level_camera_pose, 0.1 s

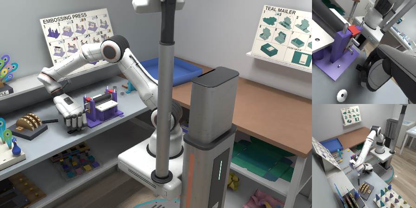R -379 889 1426, -1 100 0, 85 1 -53, 4, tips 25 47 154, 26 82 157, 9 62 99, -14 57 89, -30 56 81. Base. Camera 889, 1 46 89, 100 -2 0
R405722607499600500585501447004t500500500i500500500m500500500r500500500l500500500 B500500500

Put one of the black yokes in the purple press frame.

R405722607499600500585501447000t500505498i501496498m500500498r500501497l500501498
